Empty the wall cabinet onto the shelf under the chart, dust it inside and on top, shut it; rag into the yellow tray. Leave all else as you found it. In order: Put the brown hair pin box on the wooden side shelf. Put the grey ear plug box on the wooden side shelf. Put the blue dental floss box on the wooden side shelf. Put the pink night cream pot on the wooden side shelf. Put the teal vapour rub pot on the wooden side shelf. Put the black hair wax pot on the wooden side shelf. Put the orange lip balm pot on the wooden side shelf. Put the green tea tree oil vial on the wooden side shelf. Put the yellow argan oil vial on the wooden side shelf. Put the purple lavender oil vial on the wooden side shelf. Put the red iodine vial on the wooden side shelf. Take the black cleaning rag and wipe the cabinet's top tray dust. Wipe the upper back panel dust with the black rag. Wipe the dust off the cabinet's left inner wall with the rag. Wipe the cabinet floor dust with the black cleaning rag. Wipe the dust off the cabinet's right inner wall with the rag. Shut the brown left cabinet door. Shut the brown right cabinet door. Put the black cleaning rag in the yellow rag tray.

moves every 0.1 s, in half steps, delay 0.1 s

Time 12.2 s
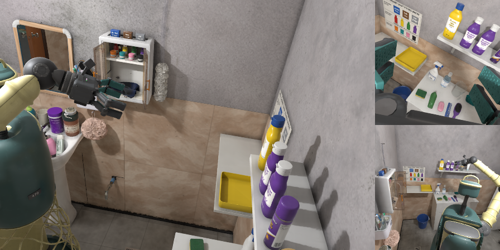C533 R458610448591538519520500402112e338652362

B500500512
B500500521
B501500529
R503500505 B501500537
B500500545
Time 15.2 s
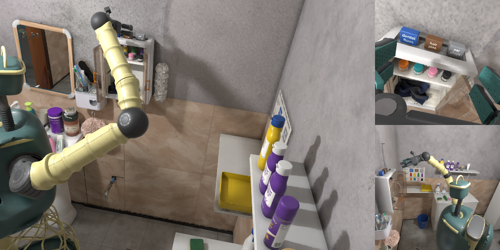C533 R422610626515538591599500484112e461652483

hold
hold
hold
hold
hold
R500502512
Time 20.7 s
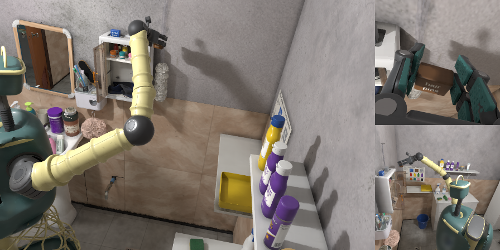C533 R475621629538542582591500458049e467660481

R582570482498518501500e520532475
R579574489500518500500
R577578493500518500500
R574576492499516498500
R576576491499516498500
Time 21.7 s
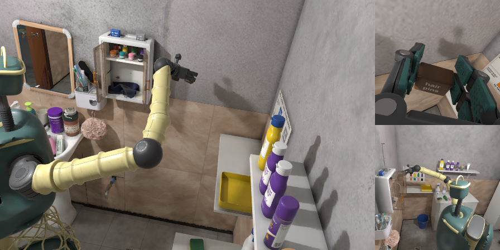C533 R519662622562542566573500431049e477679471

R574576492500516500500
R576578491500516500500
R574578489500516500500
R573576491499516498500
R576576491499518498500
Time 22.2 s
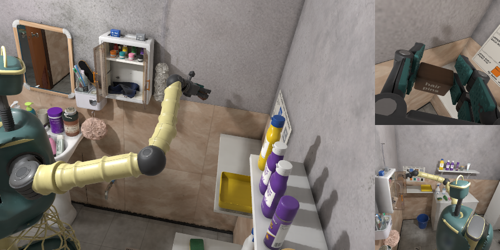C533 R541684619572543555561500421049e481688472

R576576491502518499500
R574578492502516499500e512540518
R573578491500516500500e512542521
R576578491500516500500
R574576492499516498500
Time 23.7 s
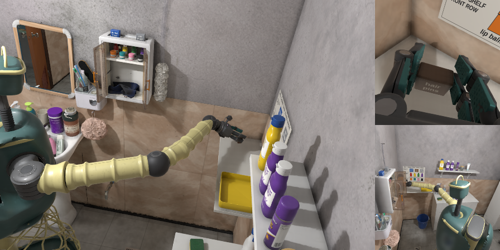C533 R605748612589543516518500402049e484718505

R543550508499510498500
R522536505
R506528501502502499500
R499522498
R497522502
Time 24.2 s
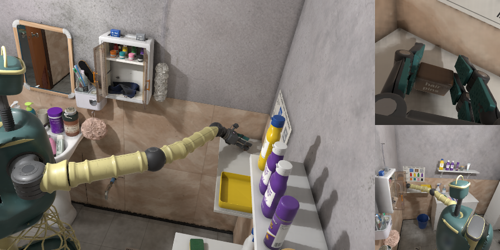C533 R616761613590542510511500401049e480728522

R498516504
R498508501
R498504501
hold
hold
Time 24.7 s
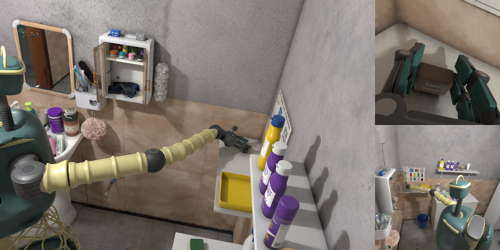C533 R615764613590542510511500401049e480730522

R498504501500500500515
R498504501500500500513
hold
hold
R498496501
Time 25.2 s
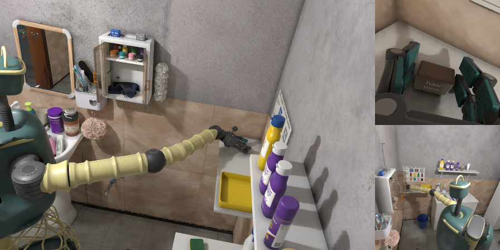C533 R615765613590542510511500401062e480730522

hold
hold
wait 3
R497496502
hold
hold
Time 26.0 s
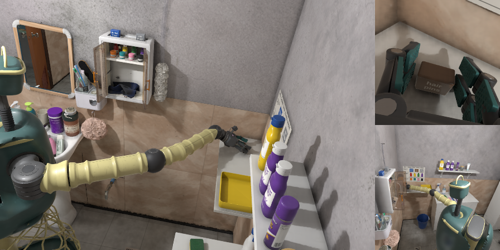C533 R615765614590542510511500401062e480730522

R499500498
hold
R493498500
R482492498
R463484495
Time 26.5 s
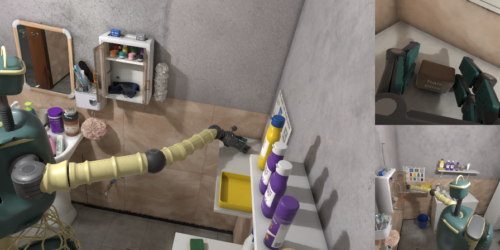C533 R614764614590542510511500401062e480730521

R441476491e522482428
R425462492500494500503e524474413
R422442491500488500503
R425426492498484501494
R427420495499482503500
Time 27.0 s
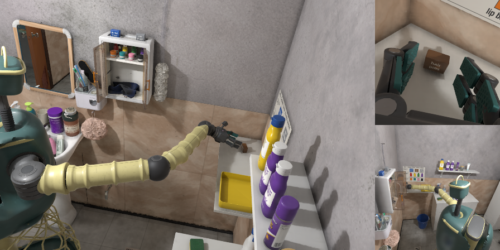C533 R596754612590541515517500401065e485722501

R428418500499480503493
R427420502500480500500
R428420507500480500500
R427420509498480501500
R425420513498480501500
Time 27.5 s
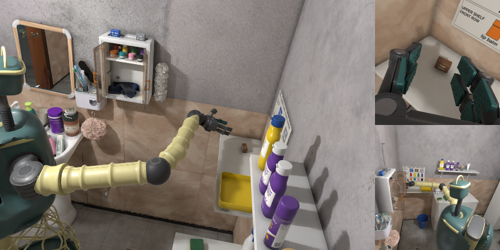C533 R577732612585542531534500406057e486710483

R424422516501480502500
R424422516501480502500e494470468
R425422513498480501500e494474473
R423420514500480500500e492468477
R423420514500480500500e490464478
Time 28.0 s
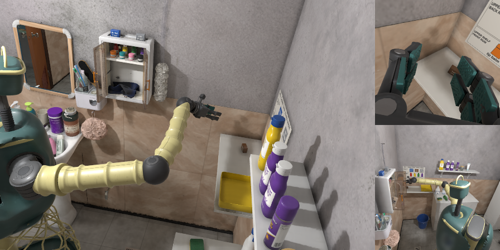C533 R556711616578542546551500414057e484700474

R423420514500480500500
R426422515498480501500
R424424516498480501500
R424422516500480500500
R423420514500478500500
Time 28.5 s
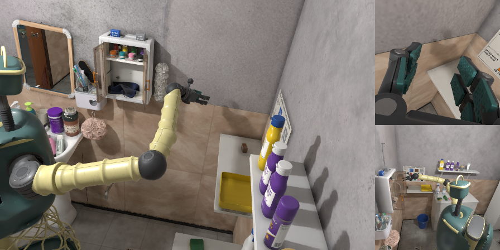C533 R536690620568542559566499425057e482690469

R425422513501480502500e489472495
R425422513501480502500e490474499
R423424514500480500500e489472502
R423422514500480500500
R423422514500480500500
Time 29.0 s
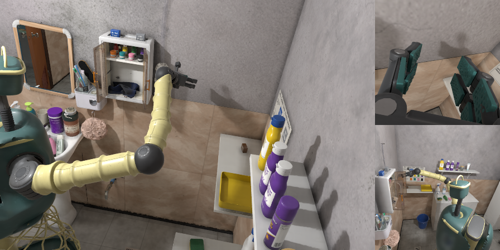C533 R515669624556542571579500438057e478682468

R425422513500480500500
R425424513500480500500
R425424513500480500500
R425424513500480500500e487474520
R425422513500480500500e488476525
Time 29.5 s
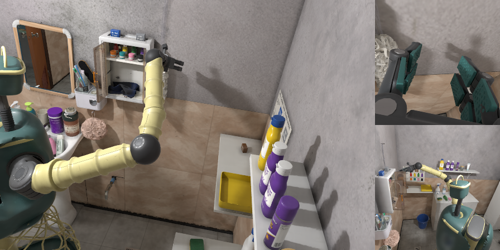C533 R494647627542542581589500454057e474673471

R425424513500480500500e486472526
R425424513500480500500e484470527
R423424514500480500500e484470530
R422424516500482500500e481470534
R421430518500482500500
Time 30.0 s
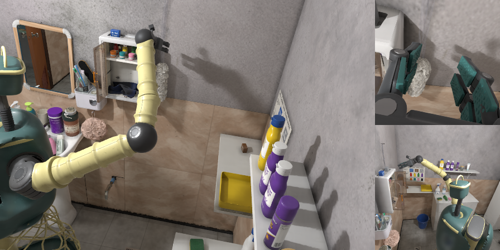C533 R473626631526542587596500471057e470665478

R418442525500482500500
R412452534500486500500
R412472541500490500500
R417490545
R434500538
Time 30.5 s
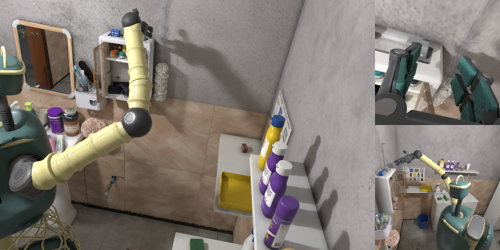C533 R450614640515543589599500484057e464656490

R459504525502498499500
R480504513
hold
R499502503
hold
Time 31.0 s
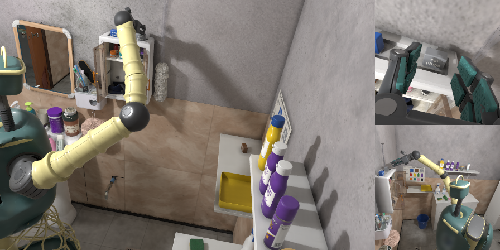C533 R442614645514542589599499485057e461653495

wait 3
R500500500
hold
hold
R501504509
R503510519
R507518536
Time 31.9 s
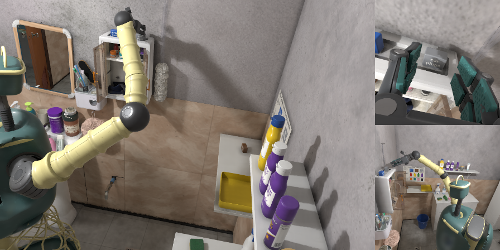C533 R443615646514542590599499485057e461653495

R509520547
R507522548
R504520543501500502500
R504518538
R505516537
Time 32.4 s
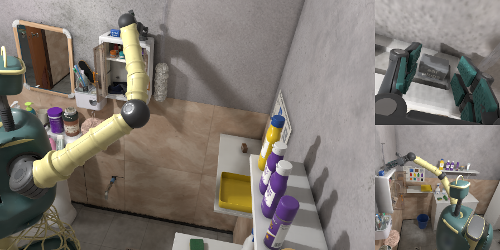C533 R445620657514542590599500485057e460655504

R505514533
R501512523
R499504510
R499500503
hold
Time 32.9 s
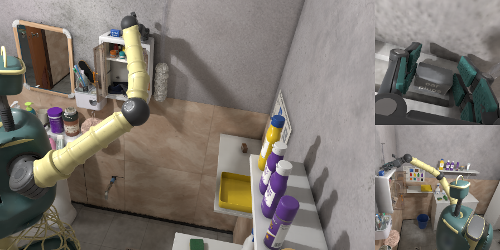C533 R446624664514542590599500485057e460656509

R498500501500500500486
hold
hold
hold
hold
hold
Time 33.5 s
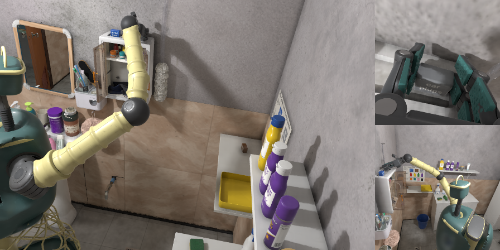C533 R446624664514542590599500485049e459656509

R499488498
R499474496
R500462486
R500458471
R504460452e504494473
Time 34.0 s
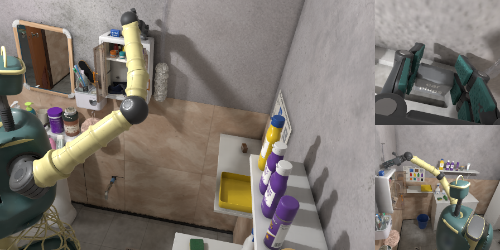C533 R446618662514542590599500485049e458654509

R505468439
R503480450
R502486470
R498494489
hold
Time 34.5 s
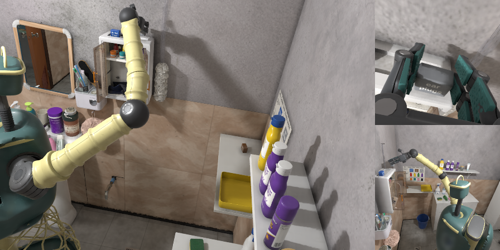C533 R447611650514542590599500485049e460653501

hold
hold
R509500492500502500500
R521500481500504500500
R542504463500508500500
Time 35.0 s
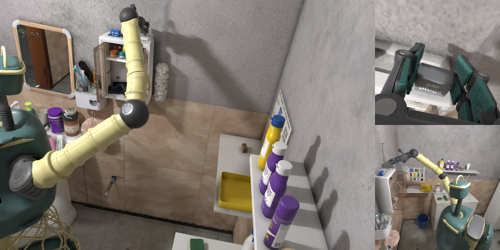C533 R448611649515542589599500484049e460653500

R560508446500512500500
R574516437499516498500
R582524439497518499500
R584534445498518501500
R584544450500520500500
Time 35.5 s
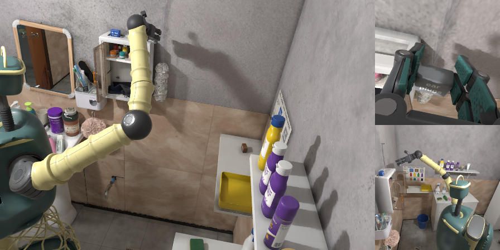C533 R467615634526542587596500471049e464656486

R583554455500520500500e522532450
R579558460500518500500
R576566469500518500500
R575572475498518501500
R574574478497518499500
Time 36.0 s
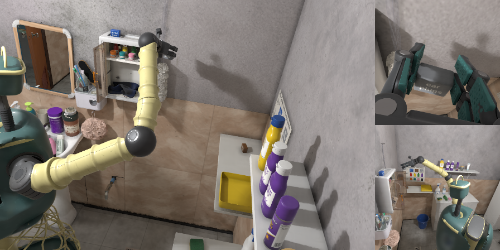C533 R489632623541542581589500454049e470664472

R572574479499518498500
R572576479500518500500
R572578479500518500500e519540478
R574576478500518500500
R572576479500518500500
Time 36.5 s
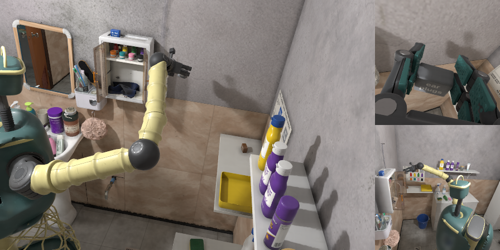C533 R510653616554542572580500440049e474673464

R572574479500516500500
R571576480500516500500
R572576479500518500500
R572576479500518500500
R569576478500518500500
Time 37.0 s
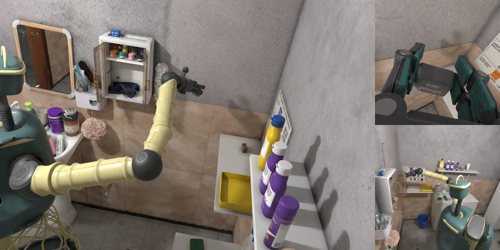C533 R530675610565542563569500428049e478682460

R571574477499518498500e513538498
R574576478499518498500
R574576478500518500500
R572576479500518500500
R569574478500518500500
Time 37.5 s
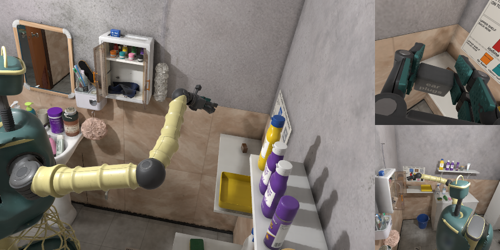C533 R551696603575542551556500417049e481692459

R571574480500518500500
R572576479500518500500
R572576479500516500500
R569576478499516498500e511540517
R569574478499518498500
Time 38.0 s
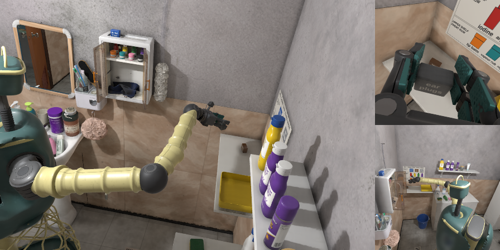C533 R571717597582543538542500409049e484700462

R572576482502518499500
R572574486502518499500
R573572488500518500500
R575572494500518500500
R575572501499516498500
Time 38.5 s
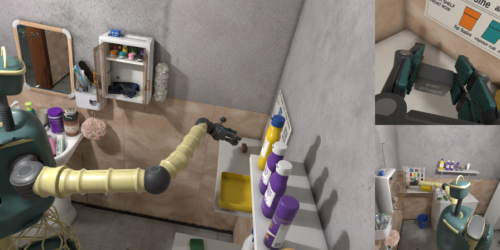C533 R592738592587543524526500403049e486710470

R577570507499516498500
R573566509499516498500
R556562509500514500500
R536554507502510499500
R517542503
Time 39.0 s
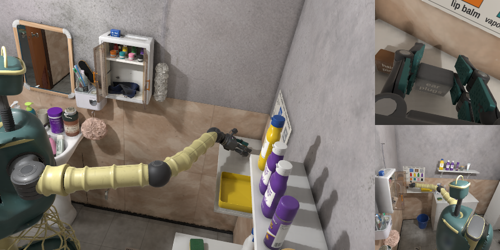C533 R611757593590543511512500401049e487720490

R503532501
R497520502
R497512502
R497506502
R498502501500500500514
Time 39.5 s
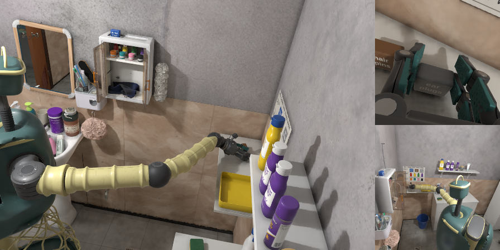C533 R612764593590542510511500401049e487725493

R498500501500500500513
R498498501
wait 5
R498498501
hold
hold
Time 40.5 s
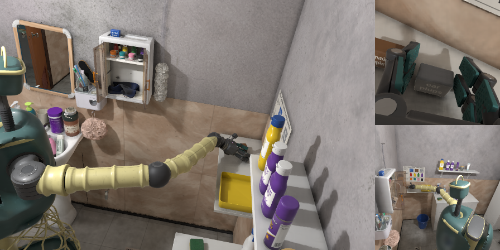C533 R612764593590542510511500401062e487725493

R486494500
R470490498e503500472
R448480494e505490456
R431470490500498500503e504478440
R424450490500492500500
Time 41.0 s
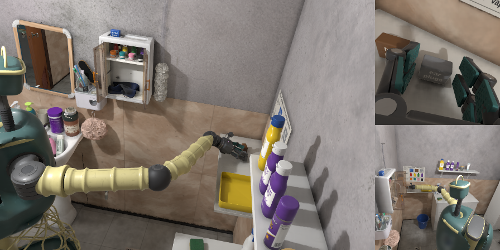C533 R604761593590542511512500401063e487724488

R425430492500488500493
R426422493498486501500
R427420498498484501500
R426418501500484500500
R424420504500482500500
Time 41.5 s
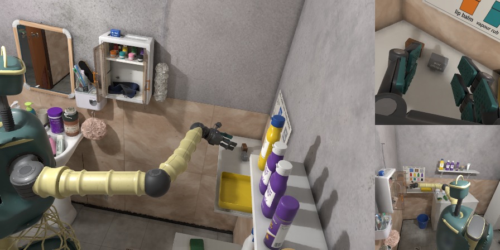C533 R583743591588542521524500403058e487714469

R422424508501482502500
R421426511498484501500
R419424512498484501500e491472468
R416424514500482500500
R418426513500482500500
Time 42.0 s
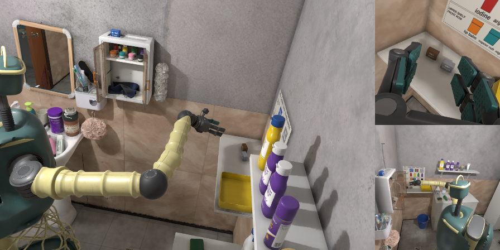C533 R561722594584542535539500408058e484704458

R419428512500484500500
R419426515501484502500
R419424515499482503500
R419426512498482501500
R418428511500482500500
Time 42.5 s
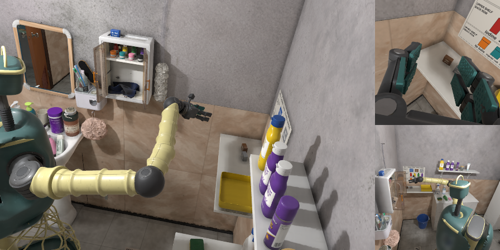C533 R539702597577542548553500415058e481695452

R418426513500482500500e489472490
R418426513500484500500e489470498
R419428515500484500500e489470498
R418426513500482500500e487468499
R418428513498482501500e488468500
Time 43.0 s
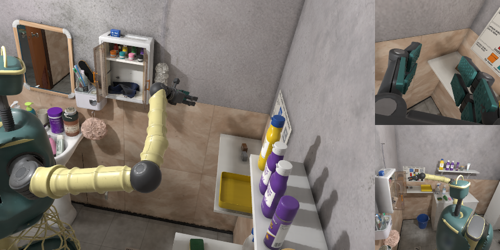C533 R517683601568542560566500425058e478687450

R419426512499484503500
R419428512501484502500
R418428513500482500500
R418428513500482500500
R419428512500484500500
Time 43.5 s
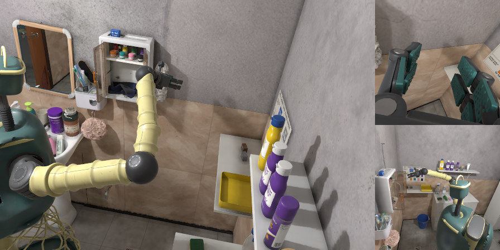C533 R495663604558542570577500436058e474677450

R419428512500484500500
R418428513500482500500e488470518
R418428513500482500500e488472522
R419430512500482500500
R419428512500484500500
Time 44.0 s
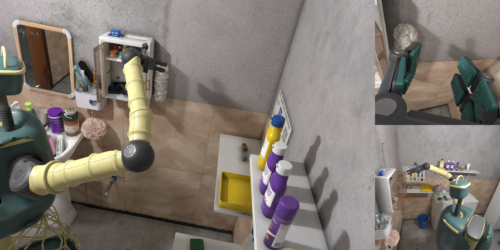C533 R472643607546542578586500449058e470668455

R418428511500484500500
R417428512500482500500
R421430514500482500500
R419428512500484500500e483468535
R418428513500484500500e481468536
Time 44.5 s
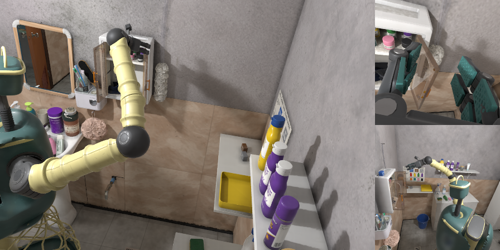C533 R450623611533543584593500464058e465657461

R417432519500482500500
R414436523500482500500
R416446536501484502500
R416460550503486501500
R420478567502488499500
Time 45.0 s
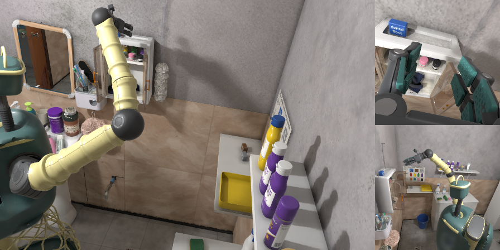C533 R427606618519543588598500478058e458648473

R427498579500490500500e477480575
R442518586500494500500e483488576
R456532589e484494570
R464536584503498501500
R471536572
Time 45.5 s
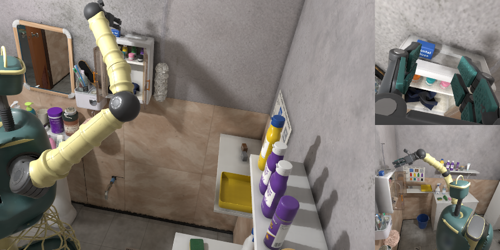C533 R411609640514543589599500484058e452642494

R481528551
R489518531
R494508513
hold
hold
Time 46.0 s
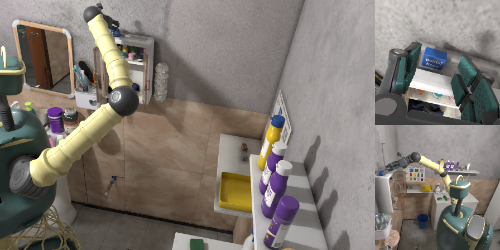C533 R407614651514542590599500485058e449642503

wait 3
R500500500
hold
hold
R501504509
R502510521
R503518537
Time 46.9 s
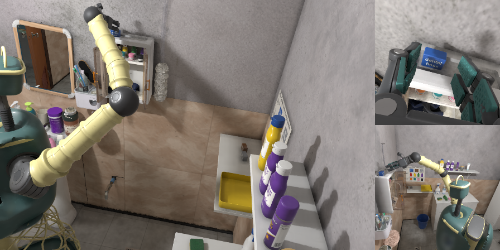C533 R407615651514542590599500485058e449642503

R504522546499502498500
R502522547
R502518544
R505518540
R507518536
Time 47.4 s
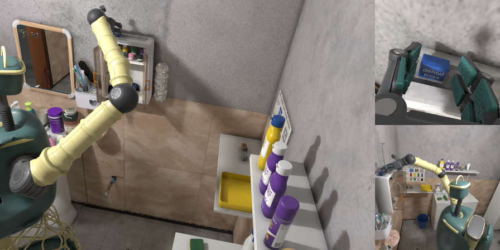C533 R408620662515543589599500484058e448643512

R505514530
R500510522
R499504510
hold
hold
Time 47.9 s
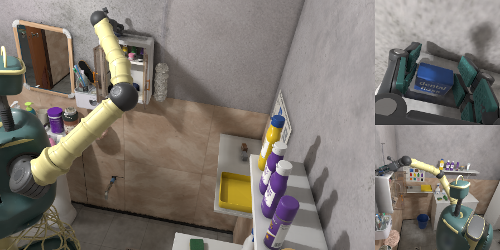C533 R409623669515543589599500484058e447645517

R500500500500500500485
hold
hold
hold
hold
